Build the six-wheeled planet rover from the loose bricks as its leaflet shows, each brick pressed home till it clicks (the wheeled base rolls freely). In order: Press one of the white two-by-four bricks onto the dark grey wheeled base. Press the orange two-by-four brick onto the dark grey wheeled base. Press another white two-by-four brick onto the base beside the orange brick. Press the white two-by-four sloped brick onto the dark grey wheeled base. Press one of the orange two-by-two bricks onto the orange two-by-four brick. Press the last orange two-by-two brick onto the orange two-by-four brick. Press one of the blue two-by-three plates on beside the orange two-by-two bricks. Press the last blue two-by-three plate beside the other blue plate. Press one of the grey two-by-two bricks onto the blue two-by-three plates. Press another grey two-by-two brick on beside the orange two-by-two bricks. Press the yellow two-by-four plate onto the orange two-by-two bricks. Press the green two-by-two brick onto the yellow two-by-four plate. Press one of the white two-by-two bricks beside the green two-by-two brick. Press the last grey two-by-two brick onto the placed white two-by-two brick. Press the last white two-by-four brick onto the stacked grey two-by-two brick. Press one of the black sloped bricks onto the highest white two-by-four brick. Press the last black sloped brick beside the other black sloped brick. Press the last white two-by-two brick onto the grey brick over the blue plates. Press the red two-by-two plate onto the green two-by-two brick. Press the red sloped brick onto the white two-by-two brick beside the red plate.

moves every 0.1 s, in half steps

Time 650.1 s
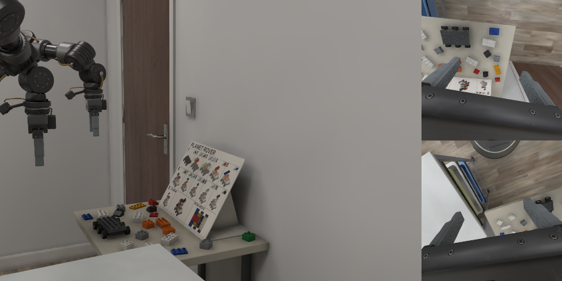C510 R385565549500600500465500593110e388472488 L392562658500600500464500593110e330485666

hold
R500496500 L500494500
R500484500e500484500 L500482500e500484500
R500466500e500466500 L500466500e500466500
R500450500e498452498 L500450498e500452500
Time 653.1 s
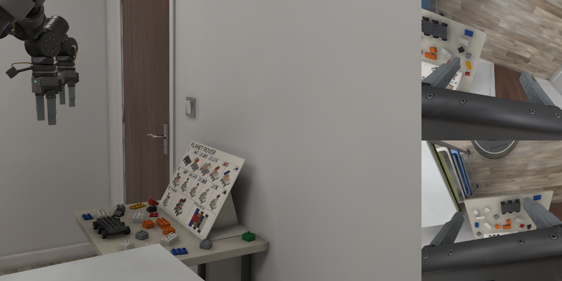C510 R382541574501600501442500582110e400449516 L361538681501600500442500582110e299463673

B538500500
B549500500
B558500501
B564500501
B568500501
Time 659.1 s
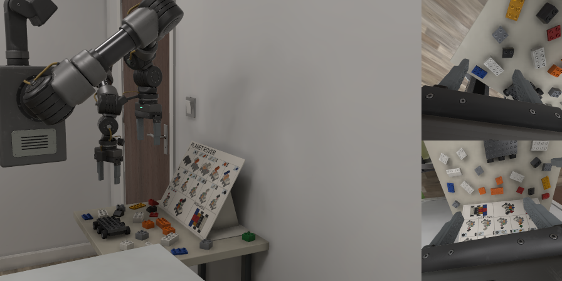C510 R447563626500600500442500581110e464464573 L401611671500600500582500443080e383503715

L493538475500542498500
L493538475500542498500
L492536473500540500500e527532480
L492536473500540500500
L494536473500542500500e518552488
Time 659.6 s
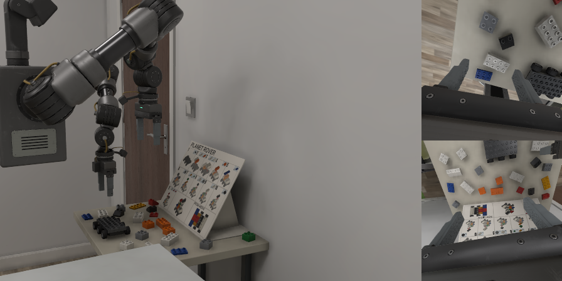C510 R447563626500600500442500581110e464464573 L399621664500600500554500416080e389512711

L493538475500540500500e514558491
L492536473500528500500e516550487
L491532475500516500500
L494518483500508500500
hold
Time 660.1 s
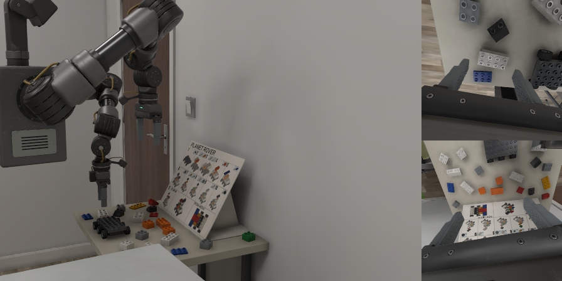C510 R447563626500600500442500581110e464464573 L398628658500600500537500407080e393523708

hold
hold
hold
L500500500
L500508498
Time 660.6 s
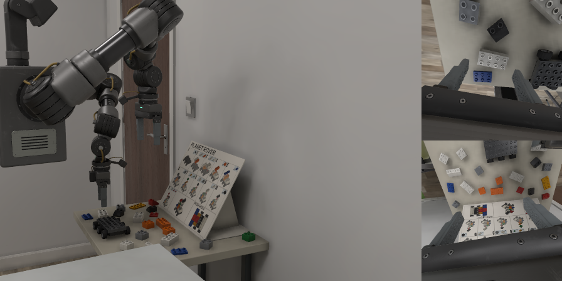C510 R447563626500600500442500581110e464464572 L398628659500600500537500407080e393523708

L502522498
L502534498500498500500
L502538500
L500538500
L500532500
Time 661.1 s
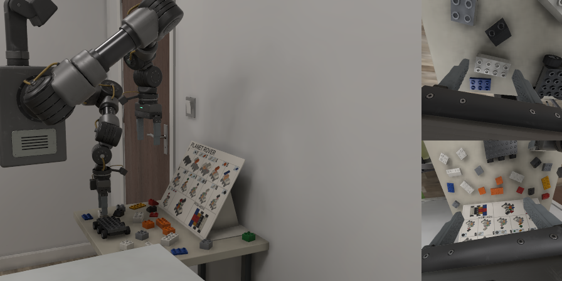C510 R447563626500600500442500581110e464464572 L398637658500600500538500407080e393530708

L500526498e491534506
L500522500e486538509
L498518500e487532507
L500510500
hold
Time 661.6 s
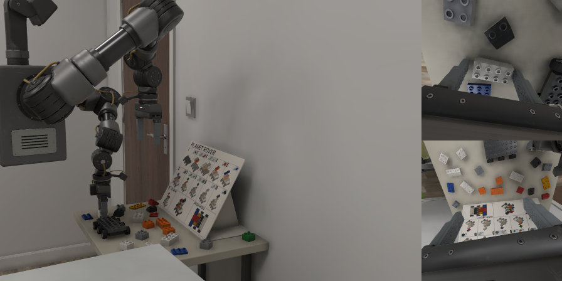C510 R447563626500600500442500581110e464463573 L398641658500600500538500407080e391537709

hold
L500500498500500500472
hold
hold
hold
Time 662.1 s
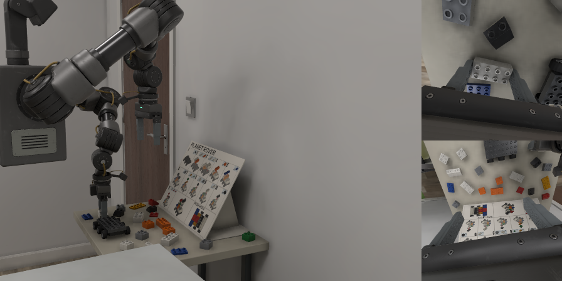C510 R447563626500600500442500581110e464463573 L398641658500600500538500407063e391537708

hold
hold
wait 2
L502488498500510500500
L503476493500520500500
L505470487500530500500
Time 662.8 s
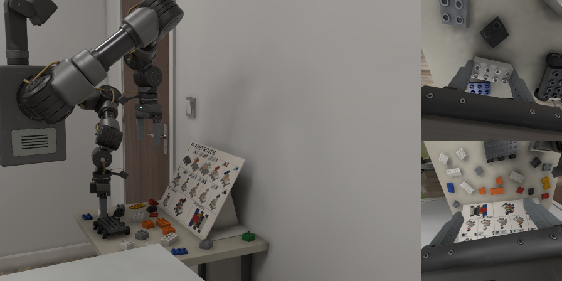C510 R447563626500600500442500581110e464463573 L398638657500600500529500404063e392536708

L507472482500536500500
L508476478500540500500
L510478478500540500500
L509480476500540500500
L509482476500538500500
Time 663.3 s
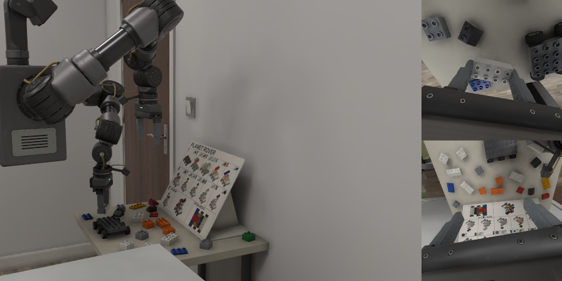C510 R447563626500600500442500581110e464463573 L400632652500600500496500400063e396530704

L509482474500540500500
L511484473500538500500
L511486473500538500500
L511488473500538500500e521484471
L511488473500540500500e520482469
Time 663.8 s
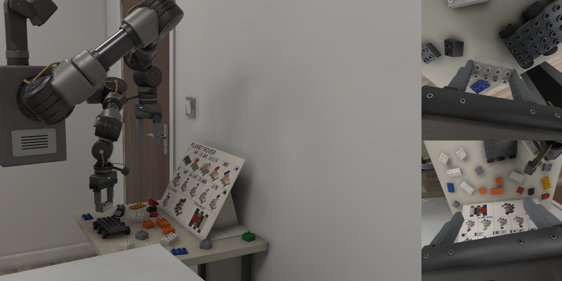C510 R447563626500600500442500581110e464464573 L403629645500600500463500407063e401527697

L511488473500540500500
L511488471500538500500
L511492471500538500500
L512494471500538500500
L512498469500540500500
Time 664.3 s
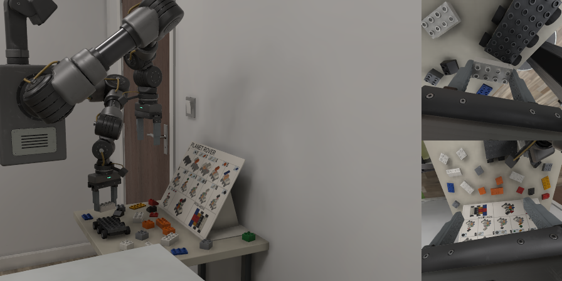C510 R447563626500600500442500581110e465463573 L406627638500600500434500425063e405524690

L512502469500540500500
L511506471500538500500
L510512478500532500500
L507518482500526500500
L504514491500516500500
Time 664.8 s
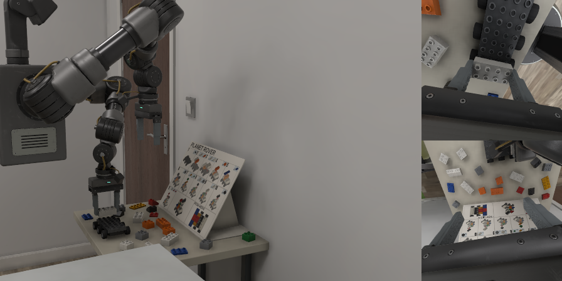C510 R447563626500600500442500581110e465463573 L408629632500600500416500446063e408526683

L501506496
hold
hold
L491500514
L484500524
L486500521
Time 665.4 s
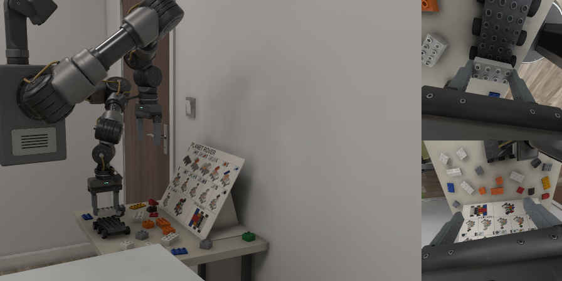C510 R447563626500600500442500581110e465463573 L406630635500600500415500447063e408526684

hold
hold
hold
L500498500
hold
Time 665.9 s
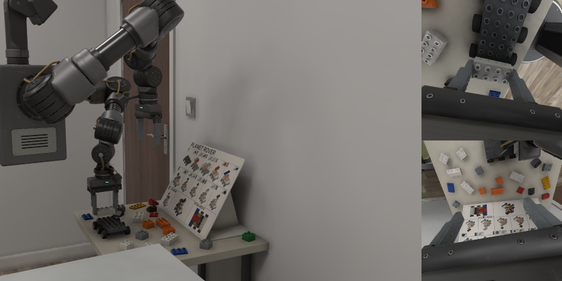C510 R447563626500600500442500581110e465463573 L406630635500600501415500447063e407526685

L496500509
L487500519
L484500522
L491500514
L497500505
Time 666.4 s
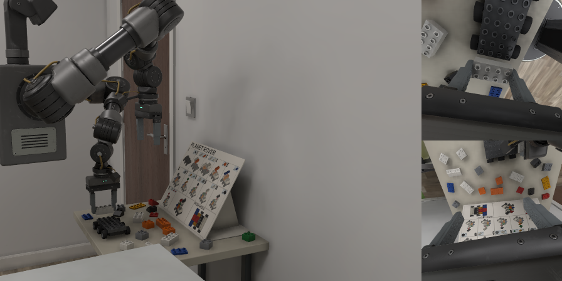C510 R447563626500600500442500581110e465463573 L404630639500600500415500447063e406526689

hold
hold
L492500512
L484500524e490494520
L486500523e490494520
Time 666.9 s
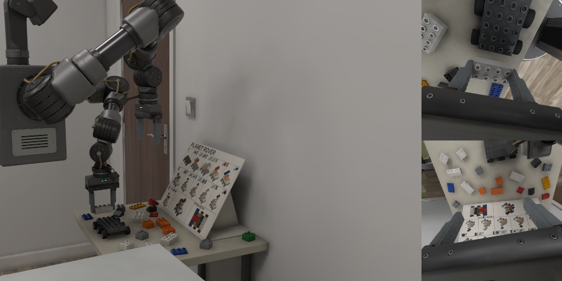C510 R447563626500600500442500581110e465463573 L402630642500600501415500447063e405526691

Le496496511
L498498500
hold
hold
L492500512
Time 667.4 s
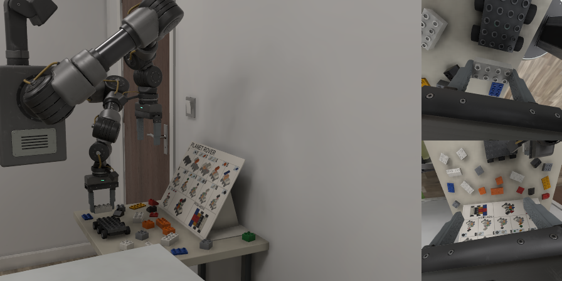C510 R447563626500600500442500581110e464463573 L402630642500600501415500447063e404525692

L484500524
L486500521
L494500509
hold
hold
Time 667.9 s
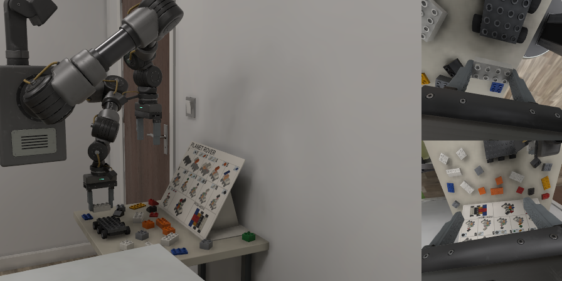C510 R447563626500600500442500581110e464463573 L400630645500600500415500447063e402525695

hold
L511496482
L523492463
L536490446
L537492441
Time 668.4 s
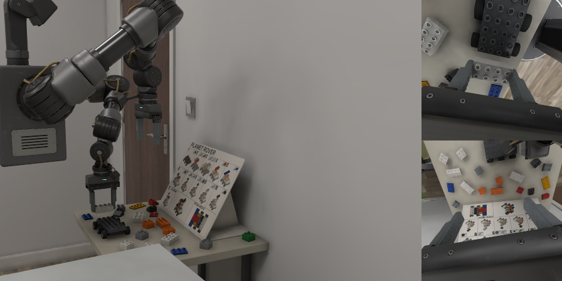C510 R447563626500600500442500581110e464463573 L404628638500600500415500447063e405525689

L531502451
L522510467498500498500
L511510485
L503504495
hold
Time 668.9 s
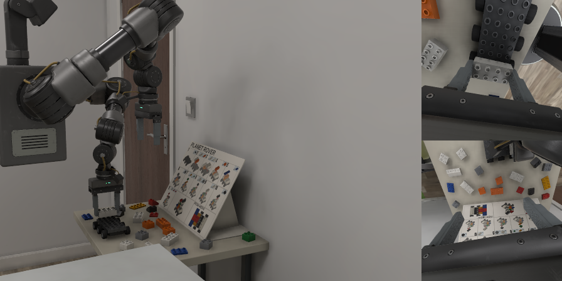C510 R447563626500600500442500581110e464463573 L408630632501600499415500447063e408526683

hold
hold
L500508500
L498516500e502506491
L498518500e502508491
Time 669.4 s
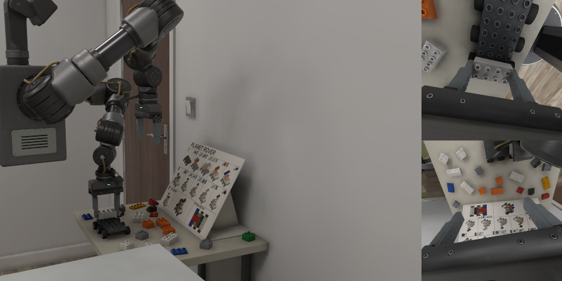C510 R447563626500600500442500581110e464463573 L408632632500600500415500447063e408527683

L500516500502500500500e502512498
R500500498 L500518500e498522502
L498526502500498502500e495536503
L498526502
hold
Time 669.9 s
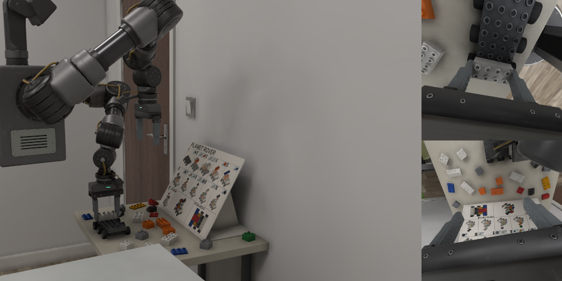C510 R446563625500600500442500581110e464463573 L408633632501600500415501447063e408530683

L498522502500500502500
hold
hold
hold
hold
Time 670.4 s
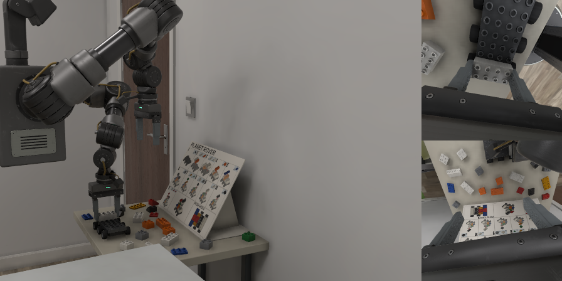C510 R446563625500600500442500581110e464464573 L408633631500600500415500447063e408530683

L497510505
L498502502500500500510
L498500502500500500508
hold
hold
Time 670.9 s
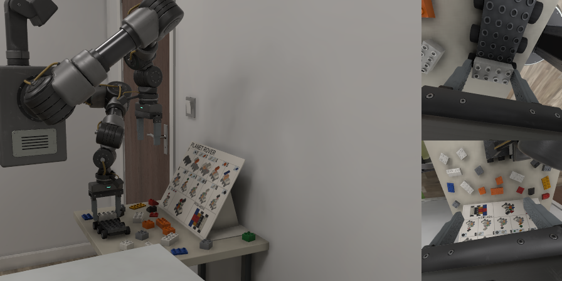C510 R447563626500600500442500581110e464464572 L408633632500600500415500447071e408530683

L500496498
L500480500
L499462504500498500500
L488458529500486500500
R500502500500502500470 L476466554500474500500
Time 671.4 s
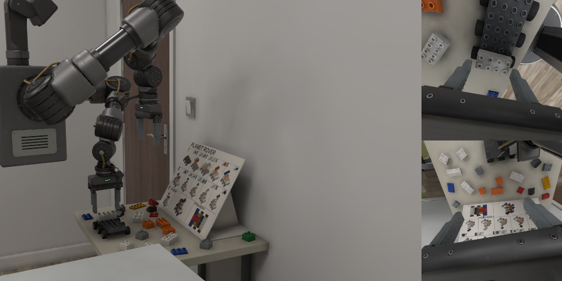C510 R447563625500600500442500581110e464463573 L407626635501600500418501442071e408525685

R501510504500516500500 L468476574500464500500
R504522507500532500500e503512514 L467482578500462500500
R506530509500540500500 L465486579500462502500
R506532507500542500500 L465488579500464502500
R505530505500542500500 L466490576500464500500
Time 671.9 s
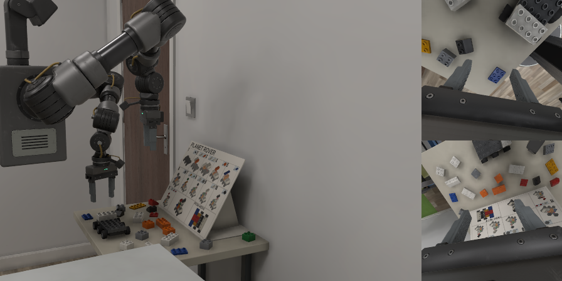C510 R448569627500600500467500594080e466467575 L399622654500600500441500420071e396521704

R505530503500542500500 L466490576500462500500e437484570
R505530503500540500500 L465492579500462500500e430486569
R503530505500540500500 L465494580500464500500e426486566
R503530505500542500500 L467498578500464500500
R503532505500542500500 L468502574500466500500
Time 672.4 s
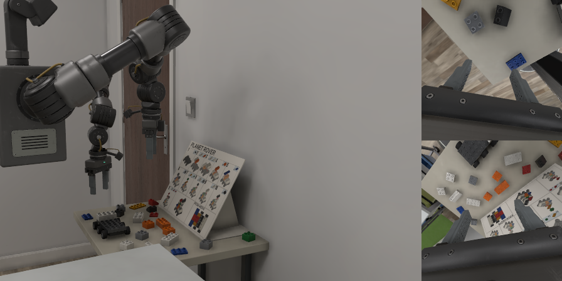C510 R449577628500600500502500600080e469473579 L391621674500600500469500405071e379518721

R505532503500542500500 L473504558500474500500
R505532503500542498500 L480508543500484500500
R505530503500542498500 L490506522
R505530505500540500500 L498502509500498502500
R505530505500540500500 L500500502
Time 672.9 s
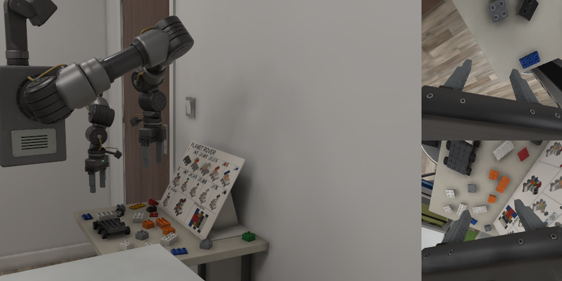C510 R450585630500600500537500593080e471480582 L387622682500600500479500402071e368518729

R505532503500542500500
R505530505502542500500e506522511
R503530505502542500500
R503530505500540500500
R505532503500540500500 L500500498
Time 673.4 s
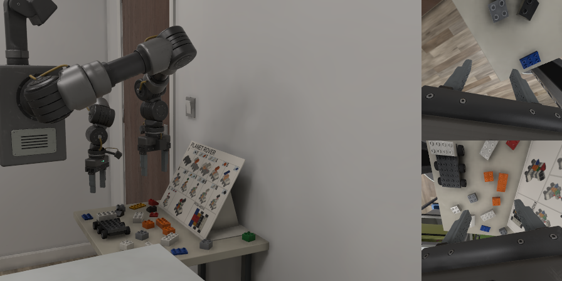C510 R451592631500600500568500573080e473487585 L387622682500600500479500402071e368518729

R505530505500542500500
R505530505500542500500
R503530504500542500500
R503530504500540498500
R505530505500540498500
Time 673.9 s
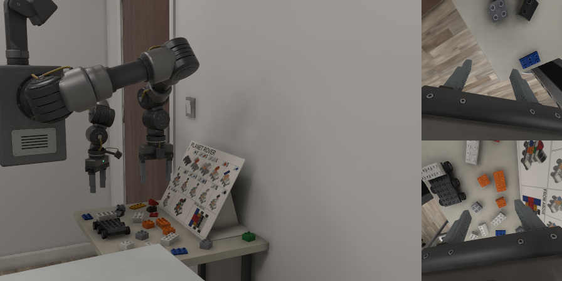C510 R453600632500600500590500544080e475495587 L387622681500600500479500402071e368518728

R505530505500540500500
R503530504502542500500
R503530504502542500500
R503530504500540500500
R505530505500540500500
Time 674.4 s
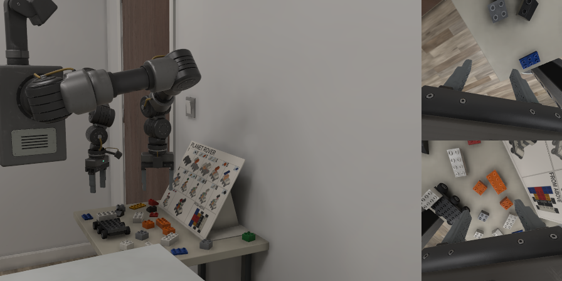C510 R454607633500600500599500514080e477503588 L387622681500600500479500402071e368518728

R505530505500542500500e500526508
R505530505500542500500
R503532505500542500500
R503530505500542500500
R503530504500540500500
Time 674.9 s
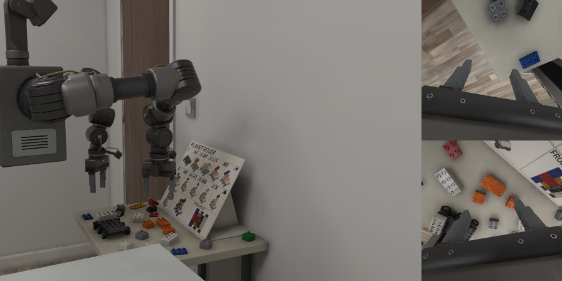C510 R455615634500600500596500474080e478510589 L387622682500600500479500402071e368518728

R505530503500540498500
R505532503500542498500
R505530505502542500500
R503530505500542500500
R505530505500540500500
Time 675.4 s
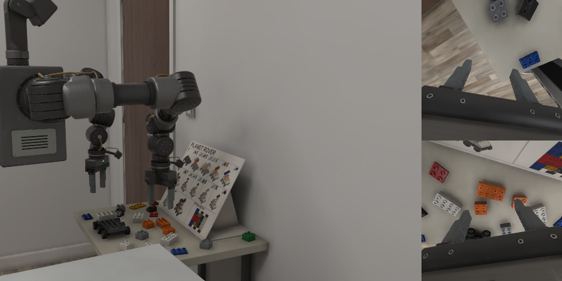C510 R456623635500600500581500441080e478519590 L387622681500600500479500402071e368518728

R503530505500540500500
R505530503500542500500
R505530503500542500500
R505530503500540498500
R505532505502532498500e495524505
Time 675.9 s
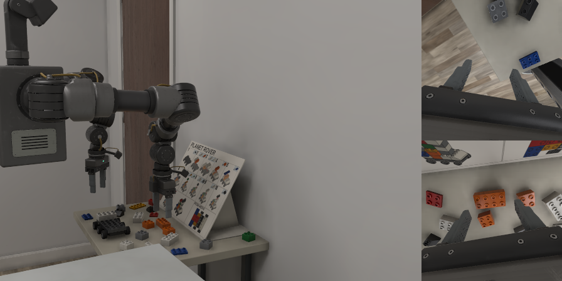C510 R457631636500600499556499417080e478527590 L387622681500600500479500402071e368518728

R503530505502522500500
R503520504
hold
R502500502500500500500
hold
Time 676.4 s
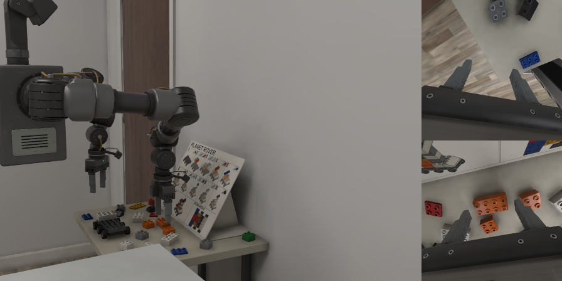C510 R458634637500600500550500413080e477530591 L387622681500600500479500402071e368518728

R500500500
R498508500
R500524502
R500532502
R500530500
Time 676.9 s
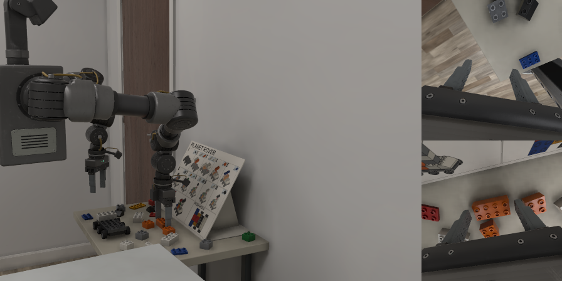C510 R458639638500600500550500413080e476533592 L387622682500600500479500402071e368518728

R500520500
hold
hold
hold
R500500500500500500472
hold
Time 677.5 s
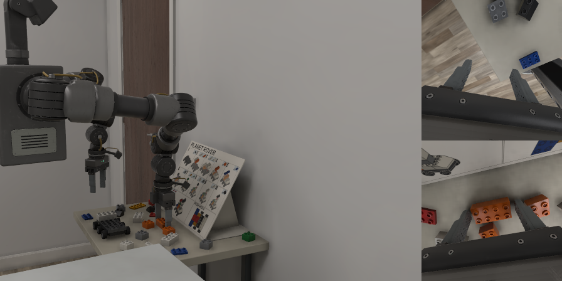C510 R458641638500600500550500413076e476535592 L387622682500600500479500402071e368518728

hold
hold
hold
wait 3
R498482498500490500500
R493466497500478500500
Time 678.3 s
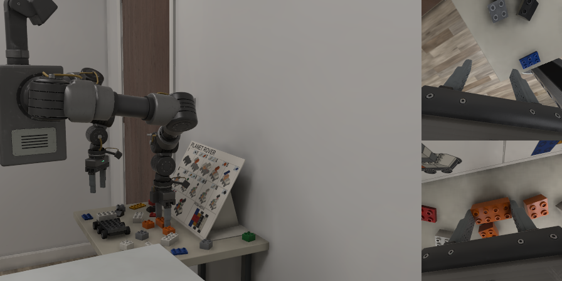C510 R458640637500600500551500414063e476534592 L387622682500600500479500402071e368518728

R487454496500468500500
R480456494500462500500
R474460493500458500500
R470464492500458500500
R465470491500458500500
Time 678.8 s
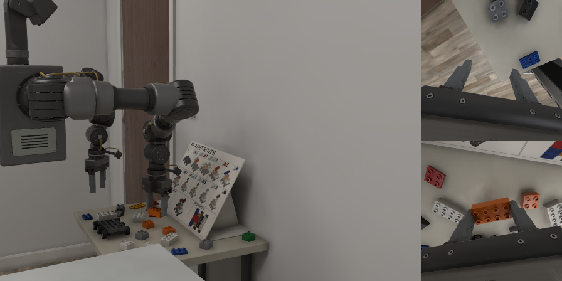C510 R452629636500600500578500438063e477525592 L387622682500600500479500402071e368518728

R463474487500458500500
R461478488500458500500e489472515
R458480486498460500500
R456484486498460500500
R454488487500460500500
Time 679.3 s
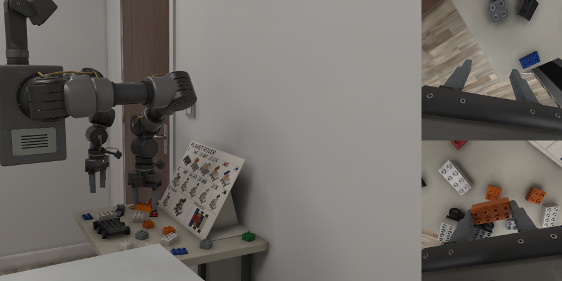C510 R441624633501600500595499469063e474519596 L387622682500600500479500402071e368518728

R454490487500458500500
R454492487500458500500
R454494487500460502500
R454496487500460502500
R454498487500460500500
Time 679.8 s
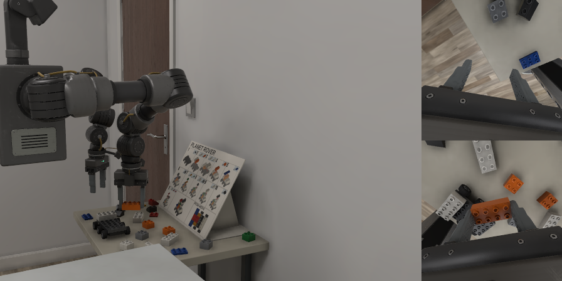C510 R430622630500600501600500504063e471517600 L387622681500600500479500402071e368518728

R454502485498458500500
R452504485500458500500
R454504485500458500500e473500528
R454506487500458500500e469500531
R456508486500462500500
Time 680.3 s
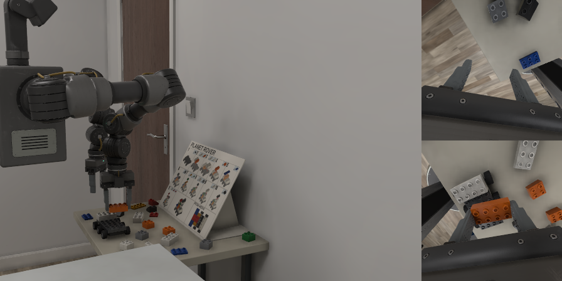C510 R419623627500600500592499540063e464517607 L387622682500600500479500402071e368519728

R457512488500468500500
R463514489500476500500
R478510494500486500500
R491504498
hold
R500500498
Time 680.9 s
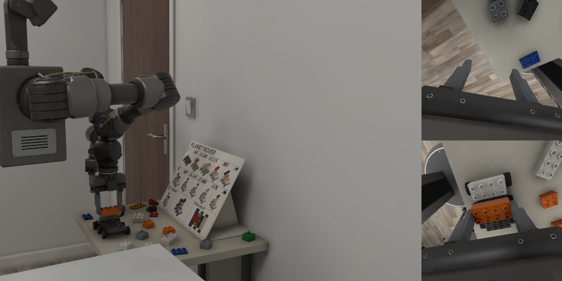C510 R412626625501600500585499552063e460520612 L387622682500600500479500402071e368518728

hold
R500506500
R500518502
R500524502
R500524502e505528497
